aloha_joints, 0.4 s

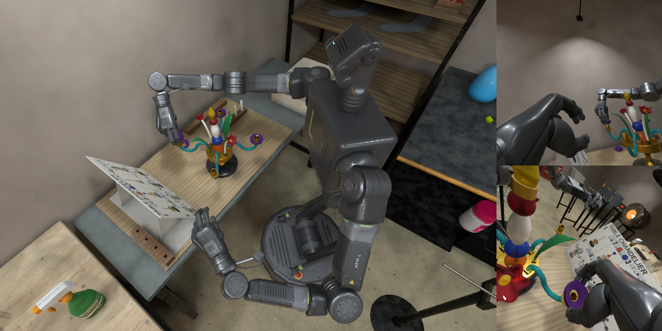R joints 77 29 -49 46 94 -99 -75, 573 -235 1071, -3 1 -100, -3 100 1, 49, tips 15 13 125, 24 76 125, 7 77 126, -10 43 56, -22 42 51. L joints 19 44 -13 97 141 -52 -57, 453 170 1115, 10 -92 -38, -46 29 -84, 26, tips 15 -26 124, 24 -67 125, 7 -68 125, -10 -40 66, -21 -39 60. Torso joints 375. Base. Camera 349 559 1876, -5 -59 -80, -99 14 -4
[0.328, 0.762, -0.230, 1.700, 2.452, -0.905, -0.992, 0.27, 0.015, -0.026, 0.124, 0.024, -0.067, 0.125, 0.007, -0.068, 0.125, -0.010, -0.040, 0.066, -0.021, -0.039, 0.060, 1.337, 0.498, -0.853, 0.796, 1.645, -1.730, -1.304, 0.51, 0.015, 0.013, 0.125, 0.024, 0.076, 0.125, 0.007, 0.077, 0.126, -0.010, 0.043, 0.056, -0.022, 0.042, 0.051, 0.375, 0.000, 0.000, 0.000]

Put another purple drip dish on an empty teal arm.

[0.328, 0.762, -0.230, 1.700, 2.452, -0.905, -0.992, 0.27, 0.015, -0.026, 0.124, 0.024, -0.067, 0.125, 0.007, -0.068, 0.125, -0.010, -0.040, 0.066, -0.021, -0.039, 0.060, 1.325, 0.497, -0.852, 0.793, 1.641, -1.721, -1.314, 0.35, 0.016, 0.026, 0.123, 0.023, 0.071, 0.124, 0.006, 0.070, 0.124, -0.011, 0.042, 0.057, -0.021, 0.042, 0.051, 0.375, 0.000, 0.000, 0.000]
